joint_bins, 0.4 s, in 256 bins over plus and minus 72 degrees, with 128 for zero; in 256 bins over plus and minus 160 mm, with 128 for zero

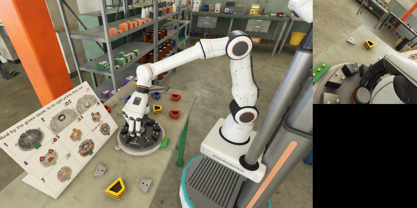R joints -32 14 102 23 70 -114, 437 393 49, 0 0 -100, -26 96 0, 51, tips 22 28 177, 34 99 178, 8 100 178, -14 60 80, -31 59 72. Torso joints 352. Base. Camera -13 841 660, 50 -64 -58, -79 -62 0

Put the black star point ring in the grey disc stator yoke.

136 124 120 119 142 130 121 128 121 128 128 137 128 128 136 128 128 127 130 128 126 130 128 128 128 128
